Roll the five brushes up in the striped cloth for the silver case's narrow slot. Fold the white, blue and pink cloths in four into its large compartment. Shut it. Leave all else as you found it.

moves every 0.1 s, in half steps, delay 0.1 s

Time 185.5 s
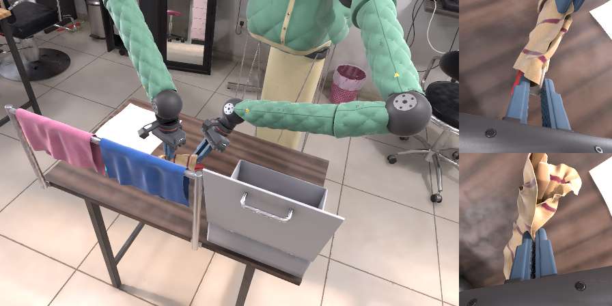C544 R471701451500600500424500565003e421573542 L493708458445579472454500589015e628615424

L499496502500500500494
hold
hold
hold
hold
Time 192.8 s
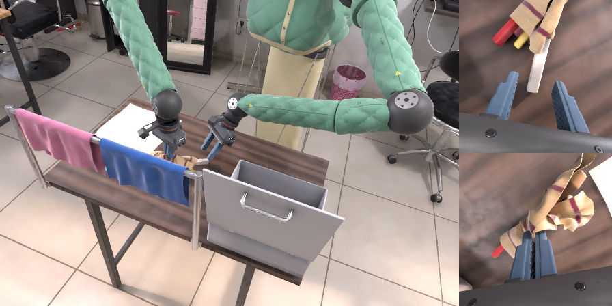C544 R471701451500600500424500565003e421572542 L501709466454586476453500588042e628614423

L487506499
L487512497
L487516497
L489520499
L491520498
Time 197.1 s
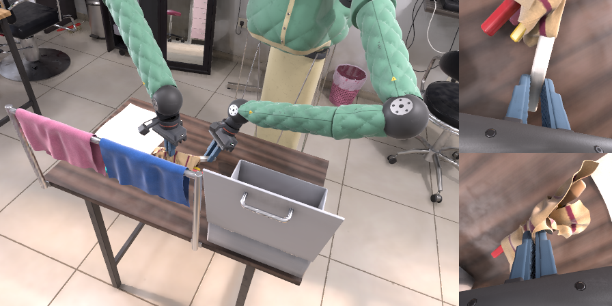C544 R472697451501600501424500565003e420571543 L504717468454585476453500588015e629619425

hold
R491488496
hold
hold
L506502509501500496500
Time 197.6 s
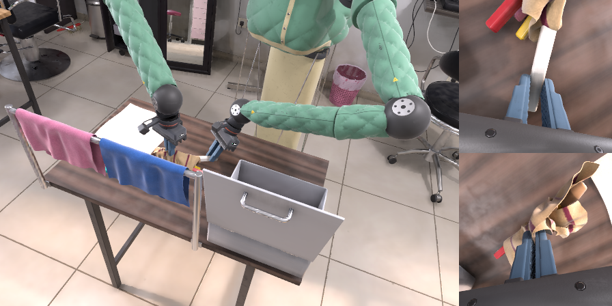C544 R472697451501600501424500565003e420571544 L505717468454586476453500588015e630619425

hold
hold
hold
hold
hold
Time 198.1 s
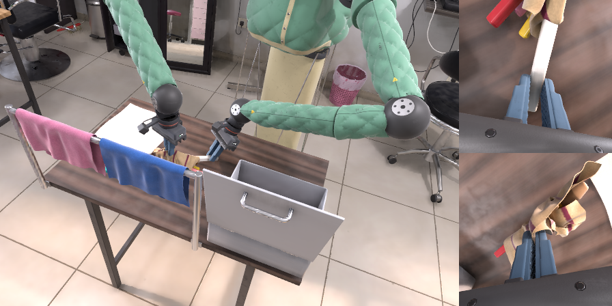C544 R471696451501600501424500565003e420570544 L505717469455586476453500588015e630619425

hold
hold
L503500503
hold
hold
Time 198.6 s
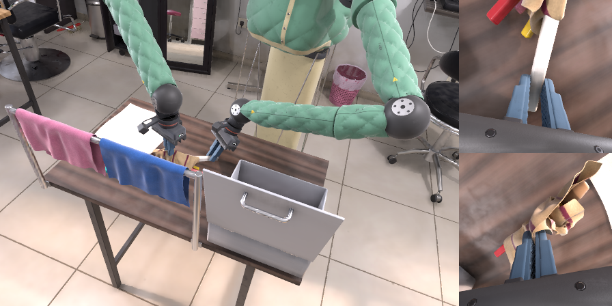C544 R471696451500600500424500565003e420570544 L506717469455586476453500588015e630619425

hold
R496490499
R491490498
R489488497
R491488496
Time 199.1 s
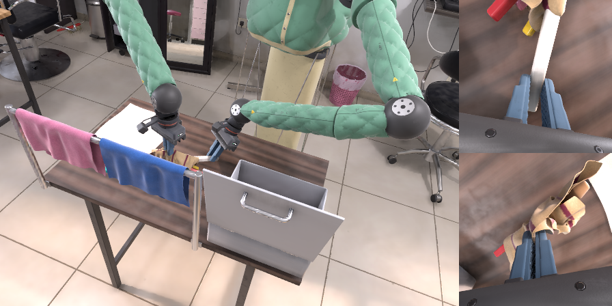C544 R470696451500600500424500565003e420570544 L506717469455586476453500588015e630619425

R493490496
hold
hold
hold
hold
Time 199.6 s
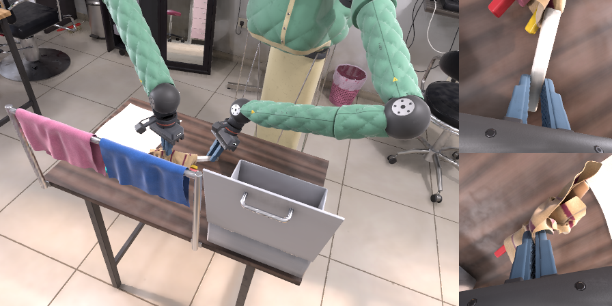C544 R469695450500600500424500565003e420570544 L506717469455586476453500588015e630619425

hold
hold
R494490500
R491488496
R488488495
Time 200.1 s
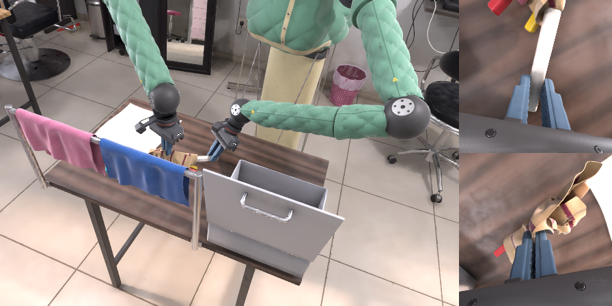C544 R469695450500600500424500565003e419570544 L506717469455586476453500588015e630619425

R488488495
hold
hold
hold
hold
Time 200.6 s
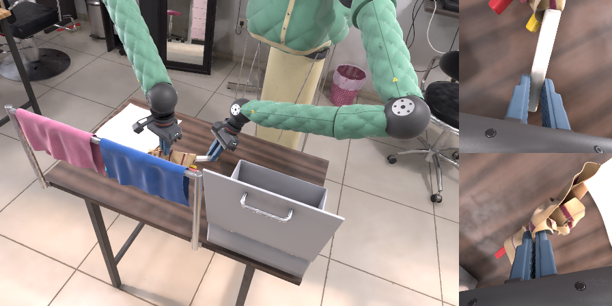C544 R468694449501600501424500565003e419570545 L505717469455586475453500588015e630619425

hold
hold
R491490498
R486486495
R486486495e506500492
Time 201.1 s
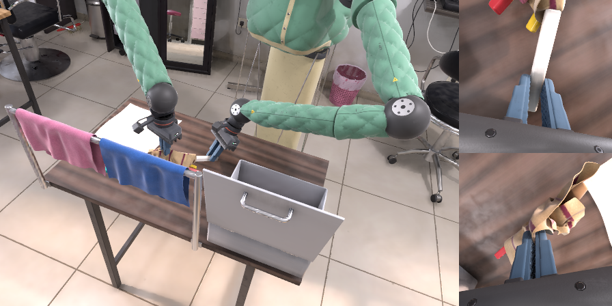C544 R468694449501600501424500565003e419570545 L505717469455586475453500588015e630619425

R486486495e506500492
R488486495
hold
hold
hold
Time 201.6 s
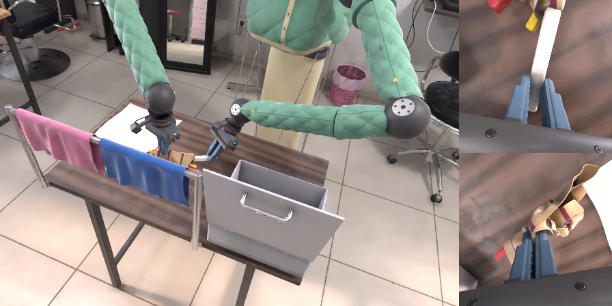C544 R467694449501600501424500565003e419569545 L505717468454585475452500588015e630619425

hold
hold
hold
hold
hold
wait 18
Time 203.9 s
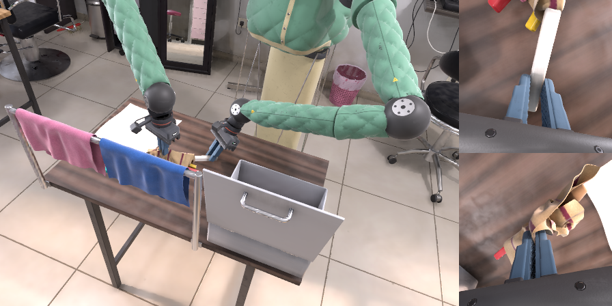C544 R467694449501600501424500565003e419569545 L505717468454585475452500588015e630619425

hold
hold
hold
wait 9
R486486495
R484484494
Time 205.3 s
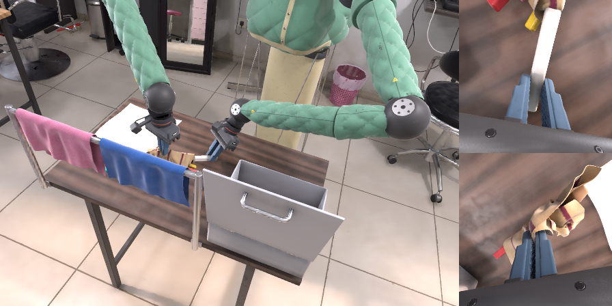C544 R467694449501600501424500565003e419569545 L505717468454585475452500588015e630619425

R482482492
R482482492
hold
hold
hold
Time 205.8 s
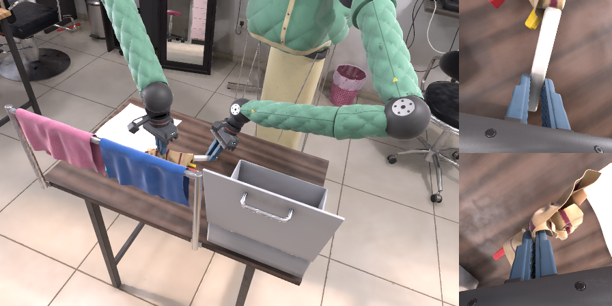C544 R465693448502600501424500565003e419569545 L505716468454585475452500588015e630619425

hold
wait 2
R484484494
R482482492
R479480491
R479480491
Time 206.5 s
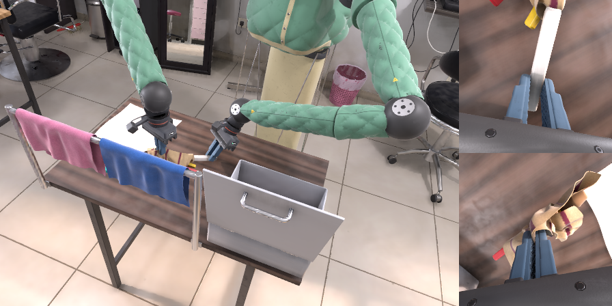C544 R465692448502600501424501565003e419569545 L504716468454585475452500588015e630619425

hold
hold
hold
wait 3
R484484494
R479482491
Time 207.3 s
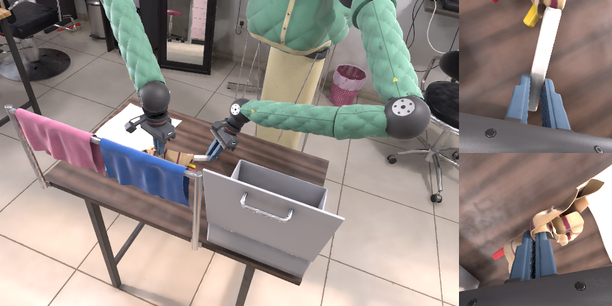C544 R464692447502600501424500565003e419569545 L504716468454585475452500588015e630619425

R479480491
R482482492
R483482492
R484484494
hold
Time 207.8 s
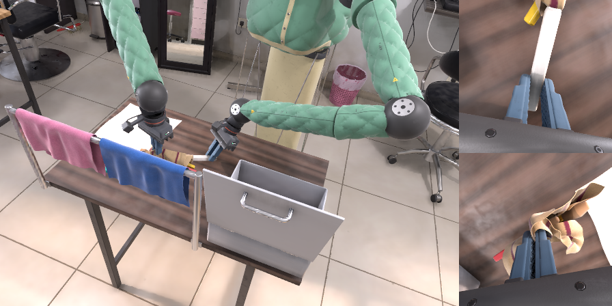C544 R462691446502600501424500565003e418569546 L504716468454585475452500588015e630619425

hold
hold
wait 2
R484484494
R481482490
R479480491
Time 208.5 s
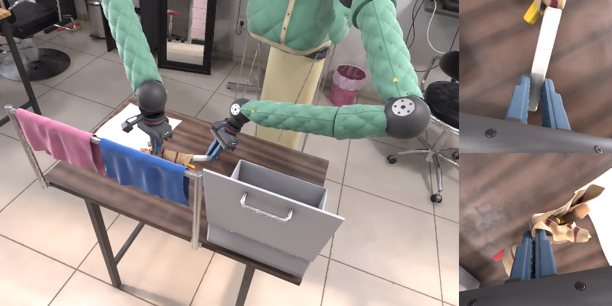C544 R462691446502600501424500565003e418569546 L504716468454585475452500588015e630619425

R481480490
R484482494
R486484495
hold
hold
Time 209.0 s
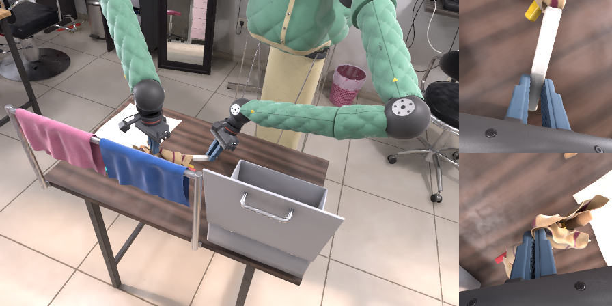C544 R460690445502600501424500565002e418569546 L505716468454585475452500588015e630619425

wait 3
R486484493
R482482492
R481480490
R481480490
hold
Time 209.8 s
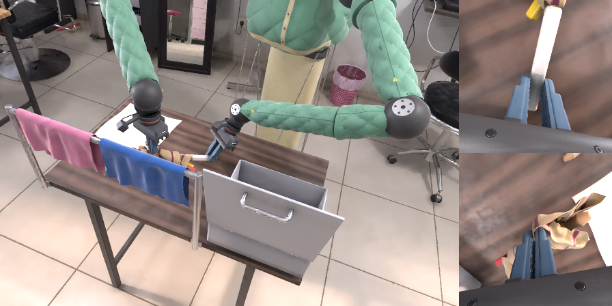C544 R459689444502600501424500565002e418569546 L504716468454585475452500588015e630619425

hold
R489486497
hold
hold
hold
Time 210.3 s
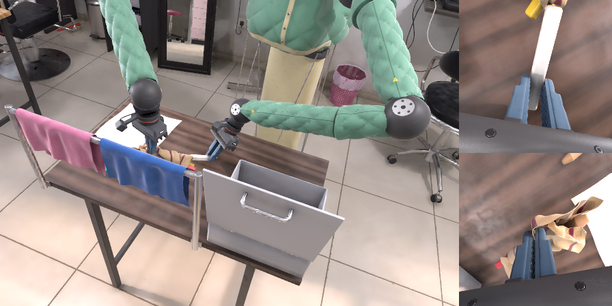C544 R458688444501600501424500565002e418569547 L505716468454585475452500588015e630619425

hold
R486484493
R483482492
R482482492e508500490
R482482492
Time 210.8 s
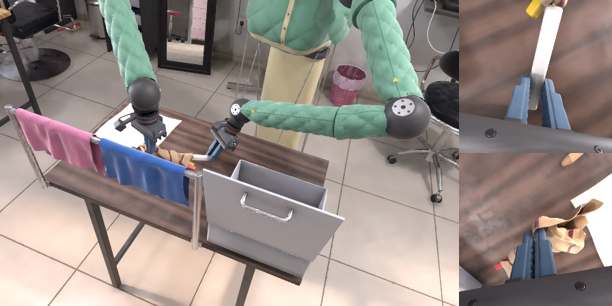C544 R457688444501600501424500565002e418569547 L505716468454585475452500588015e630619425

hold
R493490498499500502505
R498494500
hold
hold
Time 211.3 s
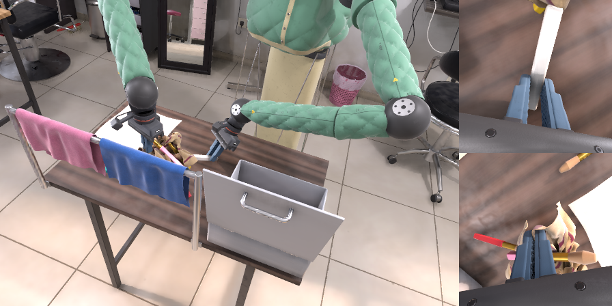C544 R455687443500600501424500565002e418567546 L506717469455586476452500588015e630619425

hold
hold
hold
hold
hold
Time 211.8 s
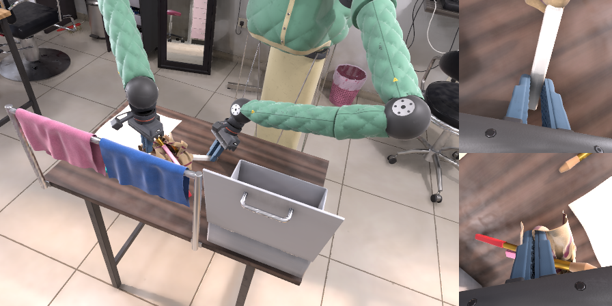C544 R455686443500600501424500565002e418567546 L506717469455586476452500588015e630619425

hold
hold
hold
hold
hold
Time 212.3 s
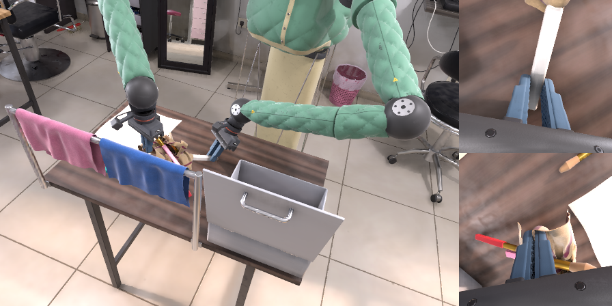C544 R455686443500600501424500565002e418567546 L506717469455586476452500588015e630619425

hold
hold
hold
hold
hold
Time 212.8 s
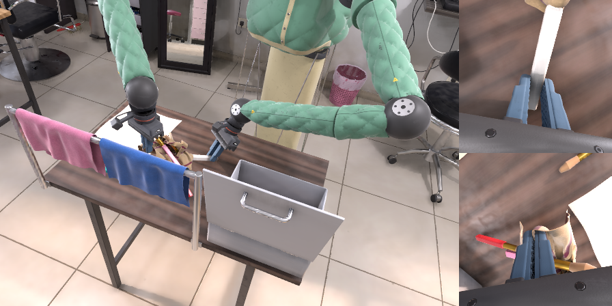C544 R455686443500600501424500565002e418567546 L506717469455586476452500588015e630619425

hold
hold
hold
hold
hold
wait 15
